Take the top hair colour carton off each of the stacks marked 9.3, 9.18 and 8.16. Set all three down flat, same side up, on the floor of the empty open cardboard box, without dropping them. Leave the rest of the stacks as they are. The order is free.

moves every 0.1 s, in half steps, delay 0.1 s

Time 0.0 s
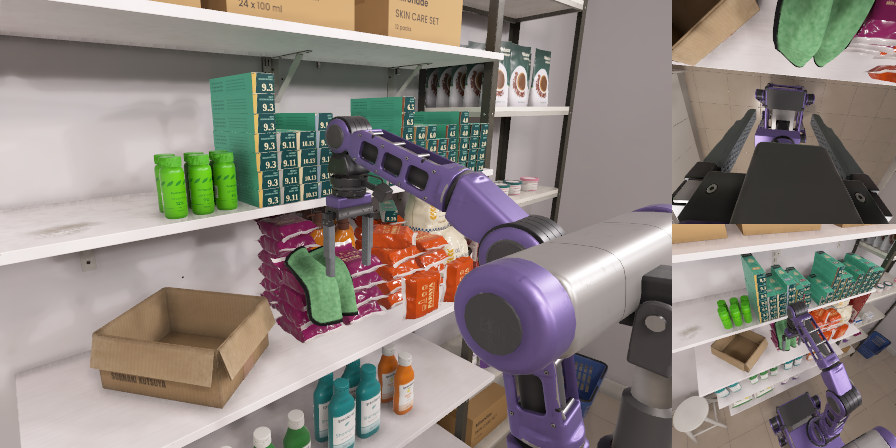C515 R506573436501600500578499563080e560545377

hold
R500494500
R500480500e500482500
R500464500e500464500
R500454500e500456500
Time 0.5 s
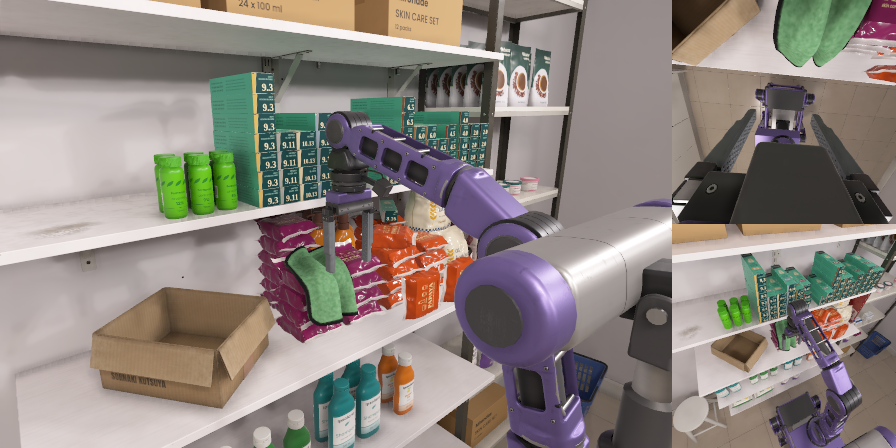C515 R506568436501600500578499563080e560541377

R500454500e498458502
R500460500e500458500
R500474500e503462495
hold
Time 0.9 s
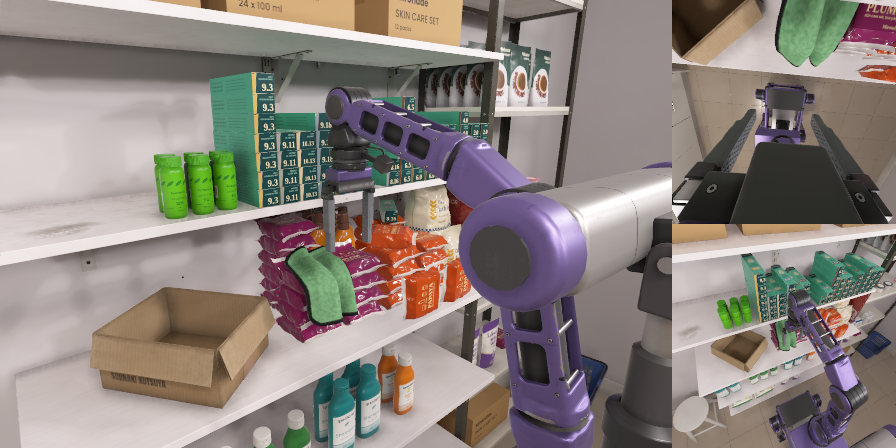C515 R506560436501600500578499563080e560532377

hold
hold
hold
hold
hold
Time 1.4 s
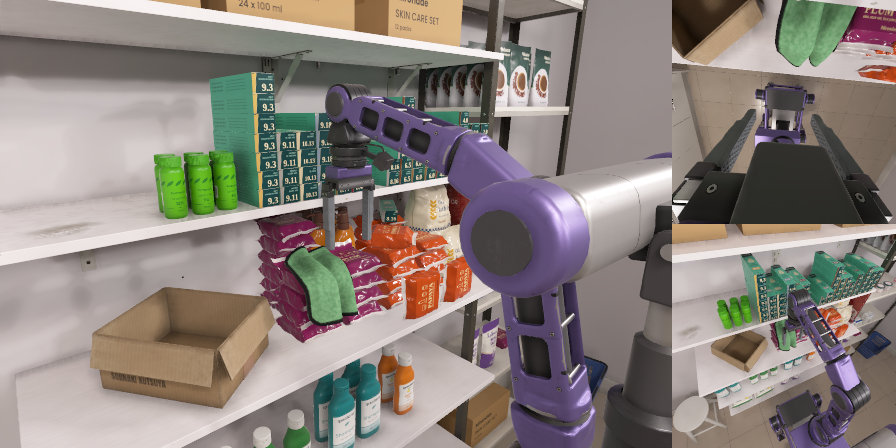C515 R506560436501600500578499563080e560531377

R498500500
R496500501502500500500
R492500502506498497500
R490498500507498497500
R484498501507498497500
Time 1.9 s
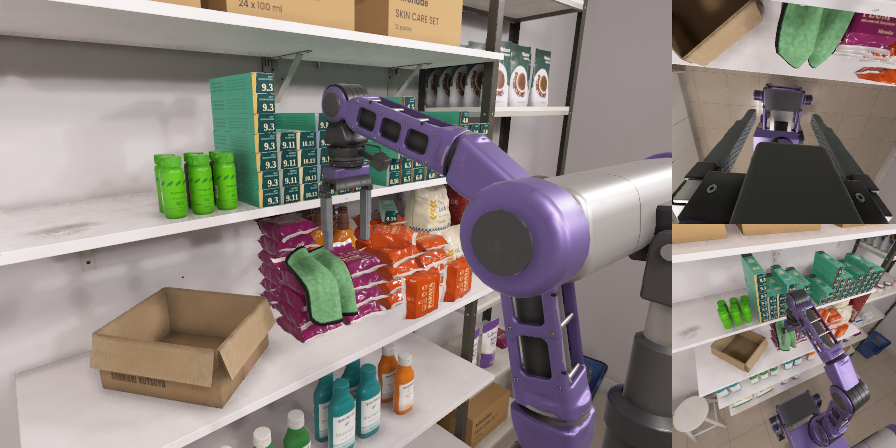C515 R504560436502600504577496563080e560531377

R482496501509496496500
R478496502513496495500e498502509
R474494501516496497500e500502510
R472490503516496497500e495502507
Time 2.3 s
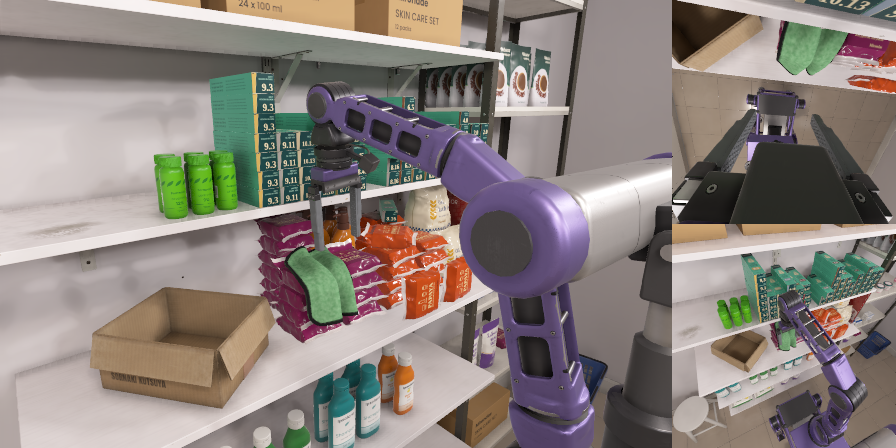C515 R499559436505599513575487565080e559532378

R467488500518494499500e493502505
R465484500520494500500e497502505
R464480501521494502500e497502507
R459474498521492504500e497500507
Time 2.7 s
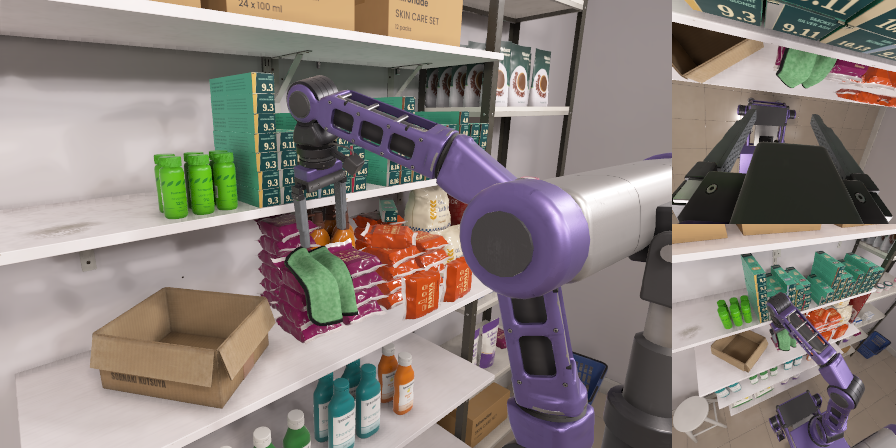C515 R492555436505596528572477565080e557532380

R458468496524492508500e497502507
R458462496524494510500e499502506
R458458494523494512500e500502508
R458452492523492516500e503500507
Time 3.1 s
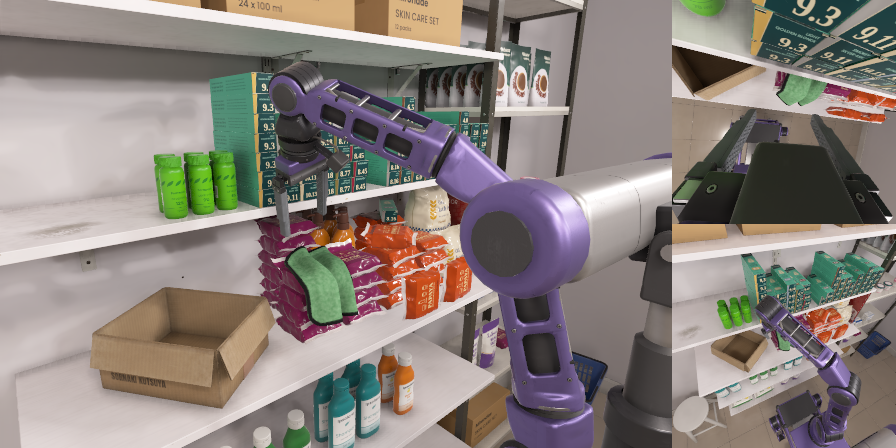C515 R482547435497589545570470565080e557533382

R461444489524492518500e505502507
R465438486522494520500e505500507
R468434484521494524500e507500507
R474430483519494527500e509500506
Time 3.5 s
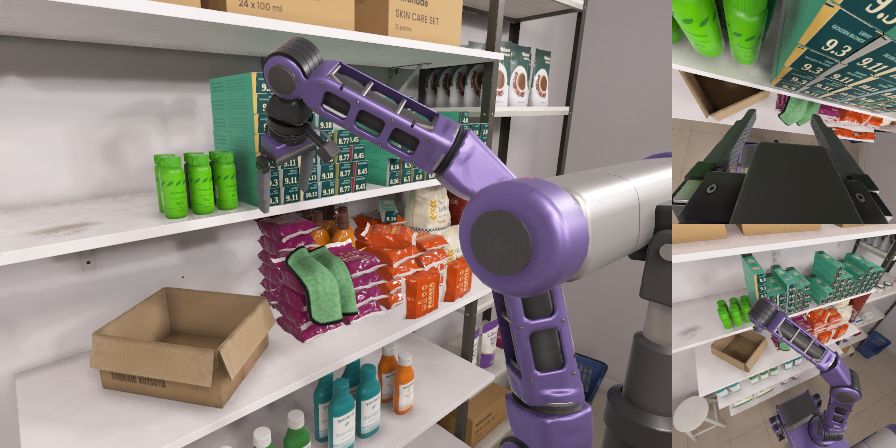C515 R474533432481578559572470563080e558533384

R479426484517496527500e510500508
R484422483515496528500e510498508
R492422481515496528500e513500506
R497422482513496528500e513500506
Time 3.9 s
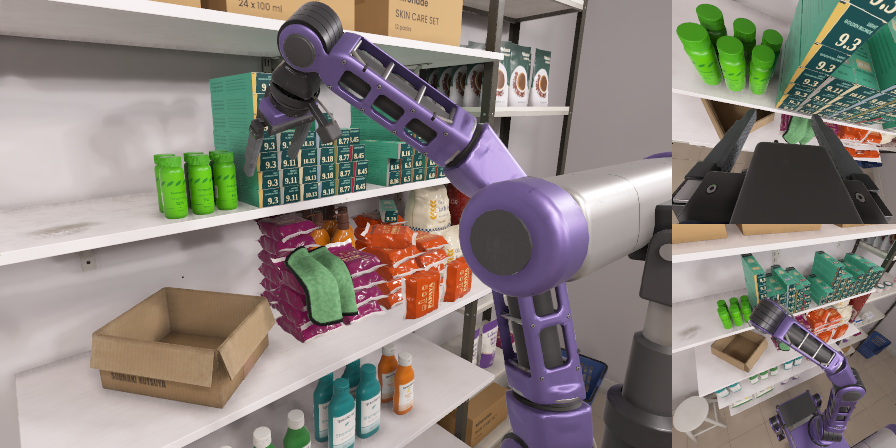C515 R471516428464564567575478562080e560533385

R501426485512496528500e514500508
R508428486511498526500e516500507
R511430486509498525500e513500506
R511436486506498523500e513500504
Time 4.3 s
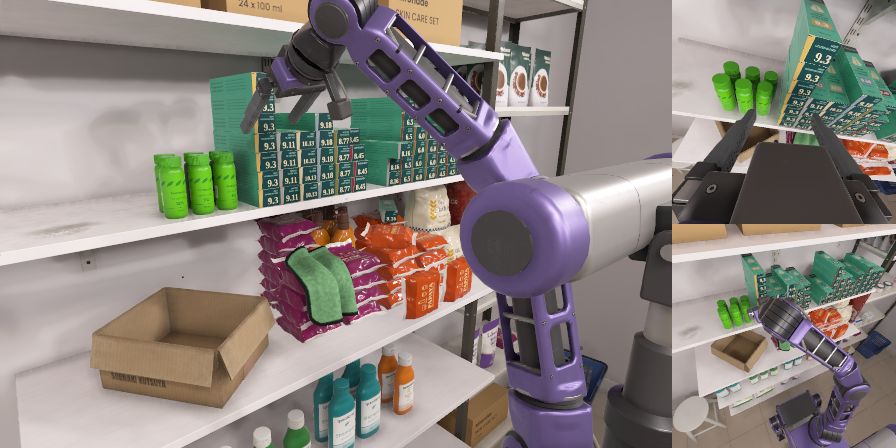C515 R472500425450550571577488563080e563533387

R517446491506500521500e513502504
R517452491506500519500e511502504
R513458493505498515500e509500504
R511466494502498512500e507500503
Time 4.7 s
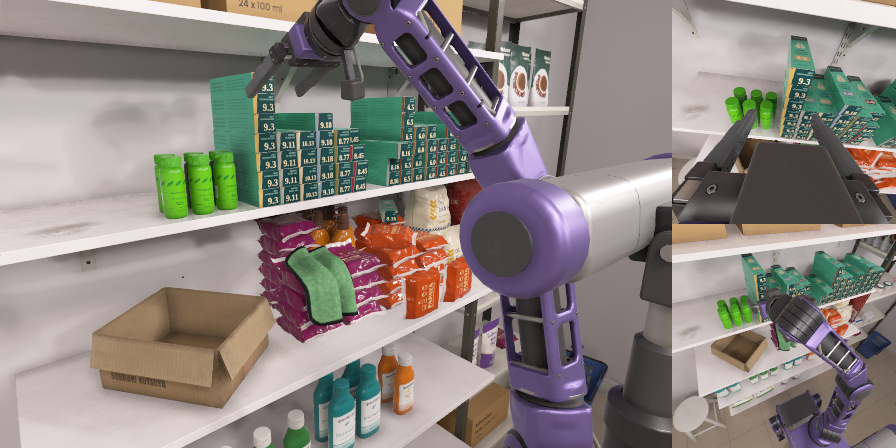C515 R476489423443539572577497563080e565533387

R509476496502500510500
R506486497
R502494500500500502500
hold
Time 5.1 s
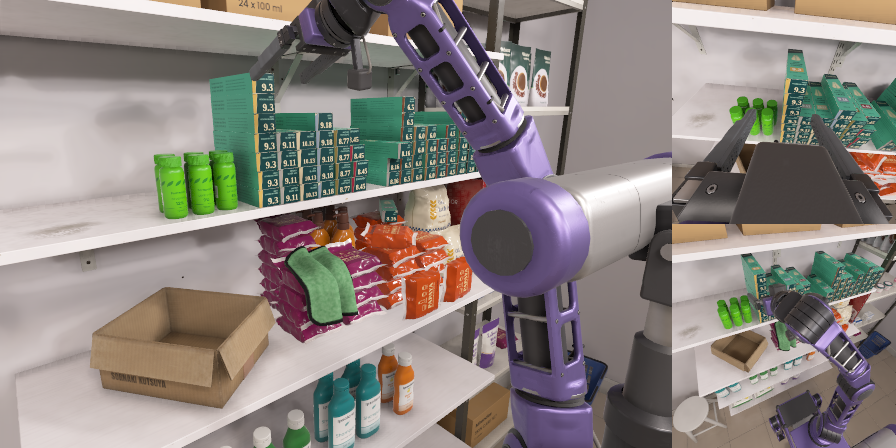C515 R477485422441536572577500563080e566533387

hold
R495500517505500505486
R487498539512500508500
R479498563514500511500
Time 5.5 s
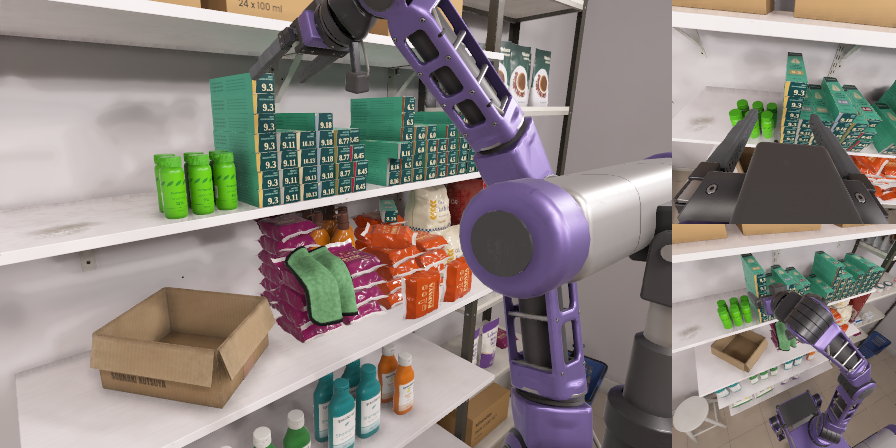C515 R476485426440531574578500563066e568534391

R470496569517500513500
R466496570512500512500e497514535
R461498562507500507500e478512525
R463500550
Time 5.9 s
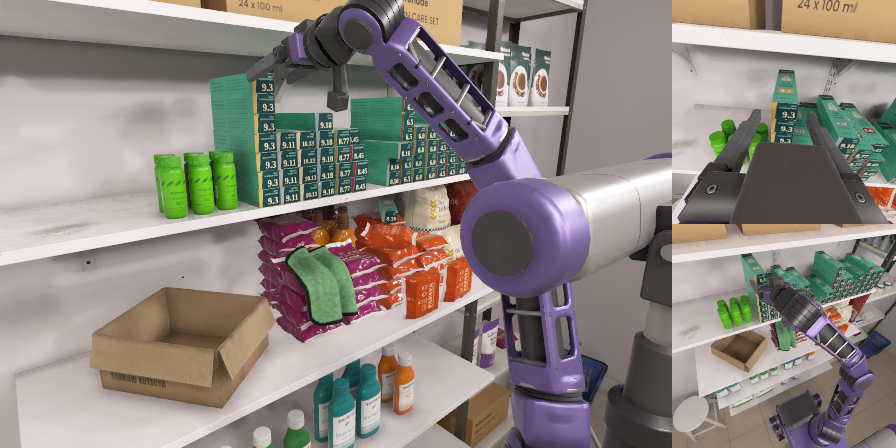C515 R469485441438520576578500563066e567537398

R470500536502500502500
R478500525
R483500519
R492500510
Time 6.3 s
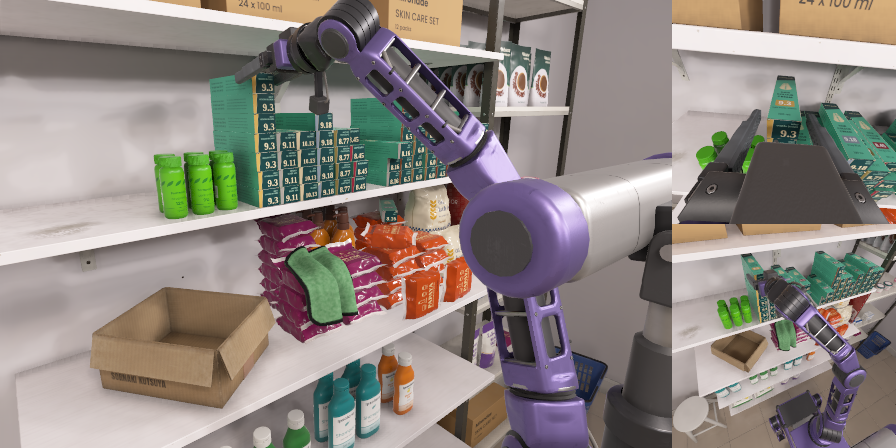C515 R463485448438519576578500563066e562538399

hold
hold
R500500500500500500460
R500500500500500500460
R500500500500500500460
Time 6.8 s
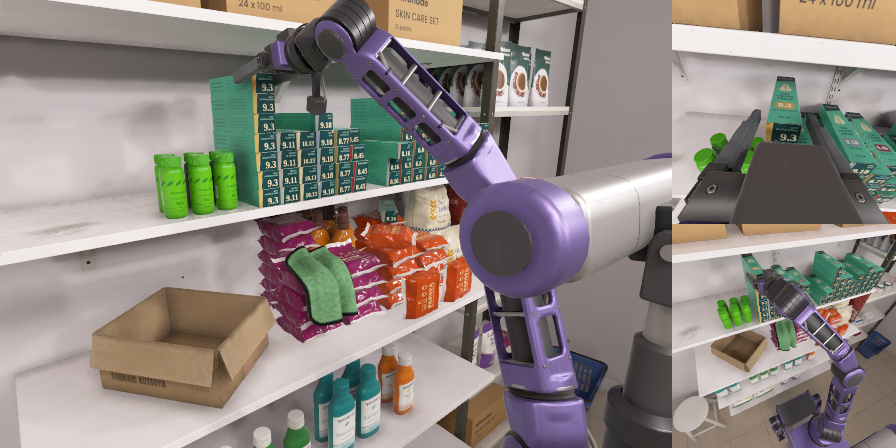C515 R463485448438519576578500563059e562538399

R500500500500500500460
R500500500500500500490
R500500500500500500490
R500500500500500500490
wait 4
R507492495
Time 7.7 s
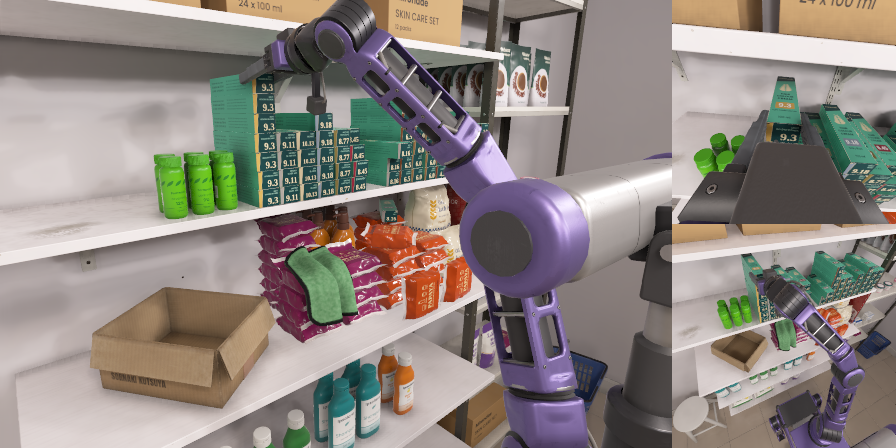C515 R463485448438519576578500563043e562538399

R513484485498500500500
R525484469
R532490455
R533490437502498500500e532492488
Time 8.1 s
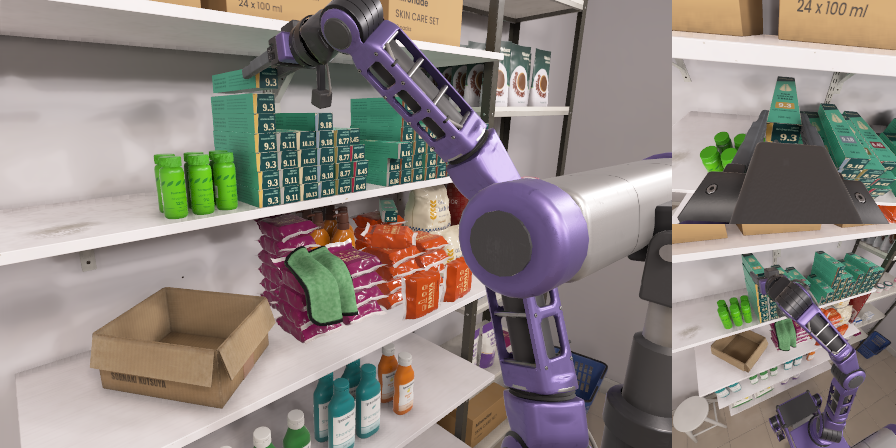C515 R467482443438519576578500563043e565536396

R523486418500492500500e522492486
R513494408495484497500e514494487
R510508404492478491500e509498492
R508528413487478484500e504500497
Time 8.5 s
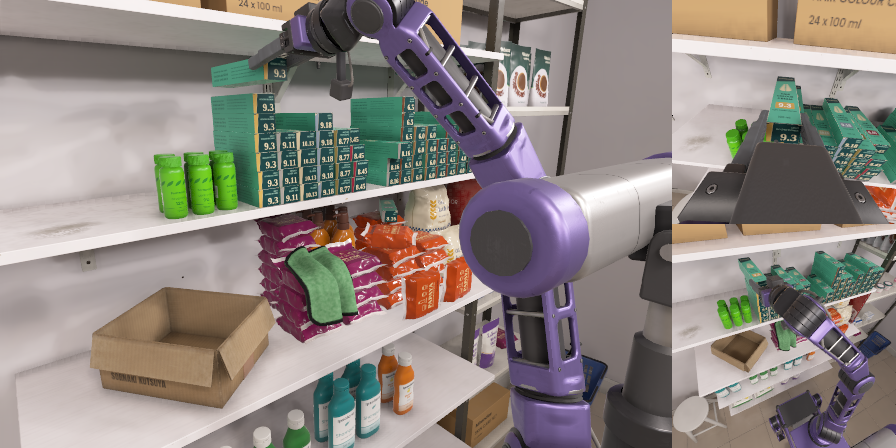C515 R471481425432522570572500570043e569535393

R510544423482480481500
R508556433481482477500
R503562442481484475500
R498566449481484473500
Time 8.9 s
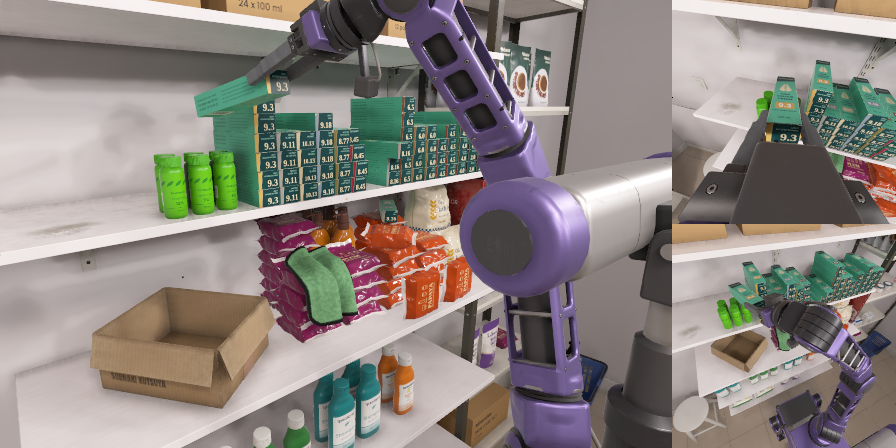C515 R473491408428541555561500579043e568535393

R498570460483484473500
R498574470483484473500
R498580478483484473500e500510522
R498590492485482474500e516512530
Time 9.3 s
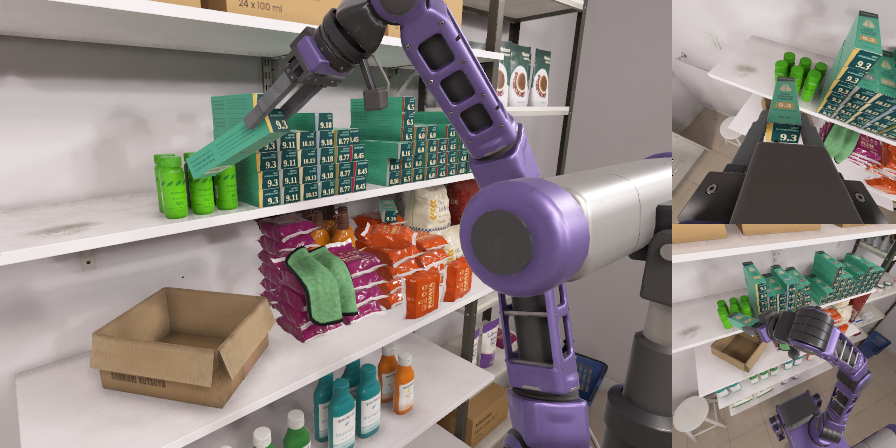C515 R472508400433563540551500586043e566536397

R505596505487482476500e524518540
R507590525490484480500e521526555
R504576542493484485500
R498562543497488493500
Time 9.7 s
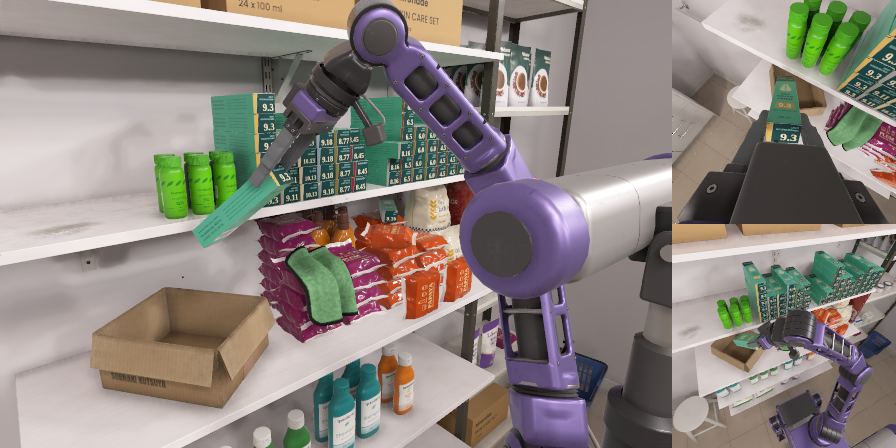C515 R473528403441576525539500592043e571541408

R494552534500494498500
R492536520
R492524514
R495512507
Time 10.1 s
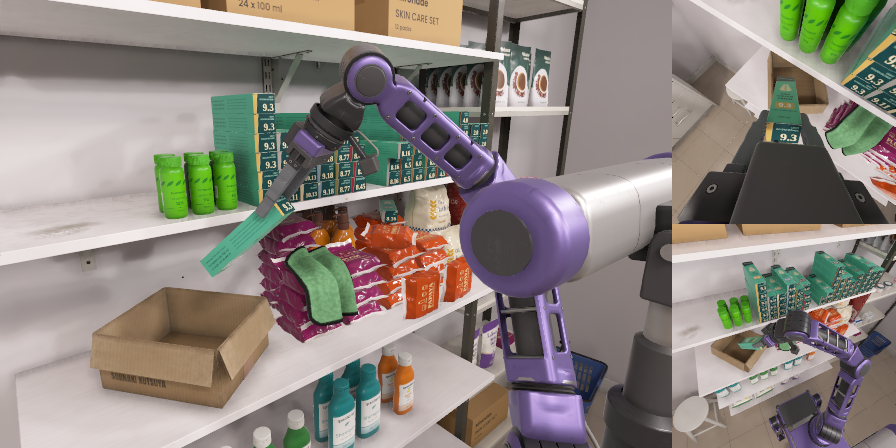C515 R472538410441578522535500594043e574546415

hold
hold
R490512502500500502500
R478526502501500504500
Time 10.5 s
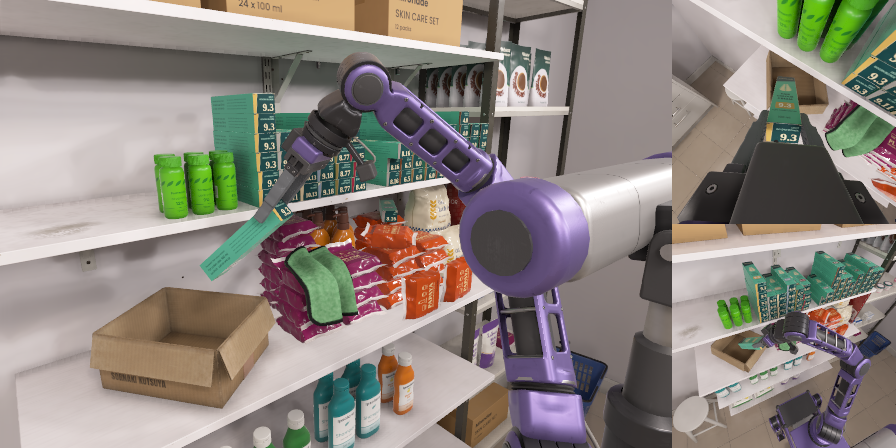C515 R471540410441578522535500594043e574546415

R464536501501502504500
R453544497501502506500
R436556494504504509500e482508512
R428564497504504511500
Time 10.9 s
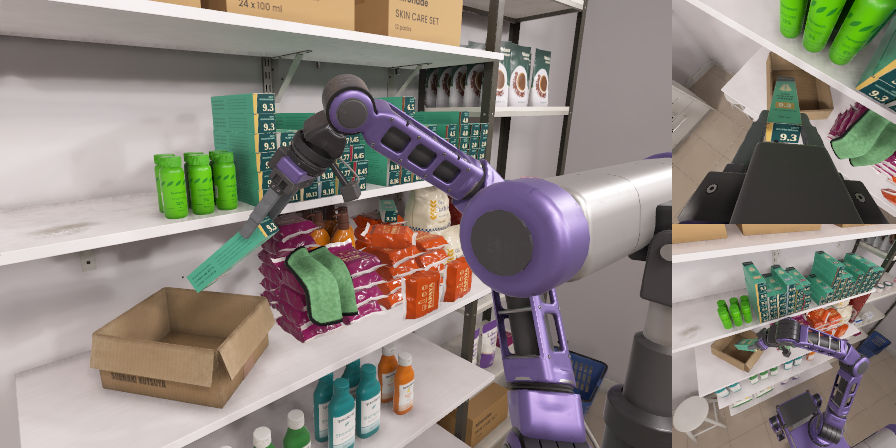C515 R462549410439575524537500593043e571548418

R425570502504502511500
R429574510505502513500
R435580521505500515500e488518521
R440582528505498517500e491524528
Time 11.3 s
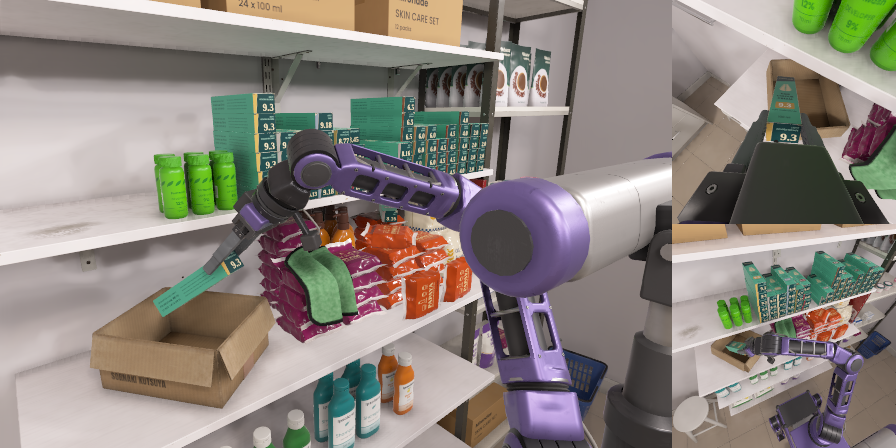C515 R446565412433569528539500592043e567550420

R450584538505496517500e496528533
R457584541505494515500e500532535
R462584544505490513500e499536537
R461584540504488511500e493542540
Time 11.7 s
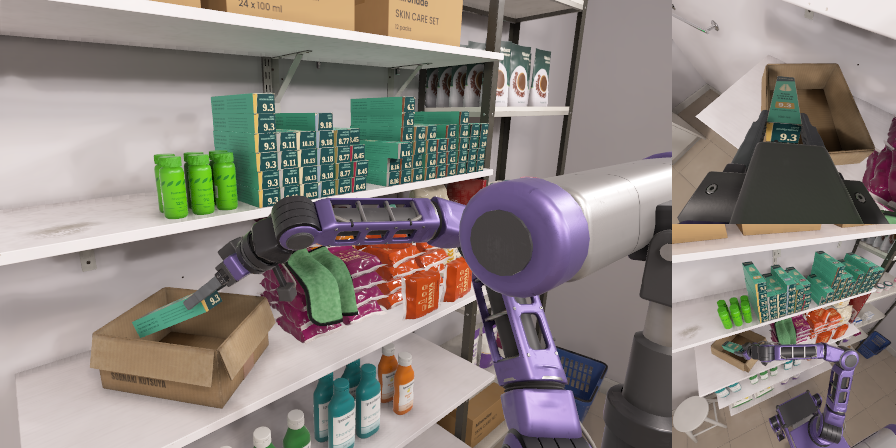C515 R435584420425560528535500594043e566557428

R463578531503486507500e485544539
R465570521501486504500
R472560513500490500500
R479552506499494494500
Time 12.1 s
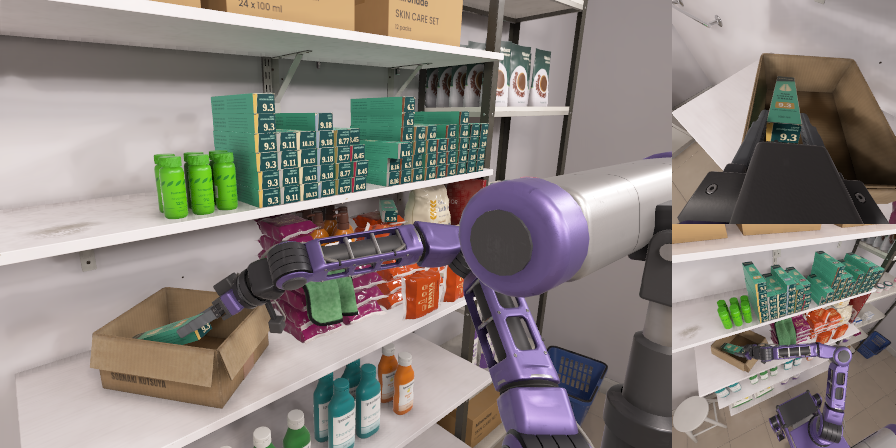C515 R427600426420556521525501597043e562565435

R494538501497498484500
R508526498495500476500
R516526497492500471500
R513526495492500469500
